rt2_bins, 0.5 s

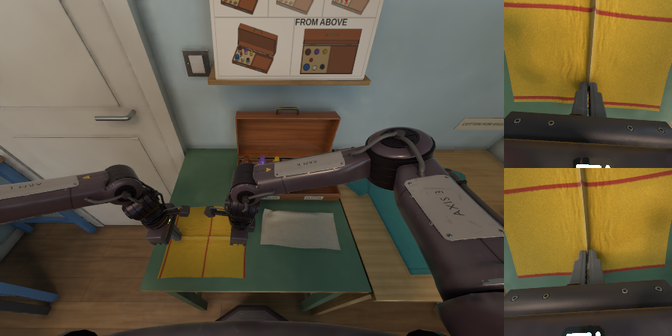R 381 50 815, 0 13 -99, 100 -1 0, 2. L 383 249 815, 0 -14 -99, -100 1 0, 2. Base. Head 0 48. Camera 133 1 1435, 67 0 -75, 0 -100 0

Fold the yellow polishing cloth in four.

0 114 127 183 128 128 128 242 114 126 183 128 128 128 244 128 128 128 128 128
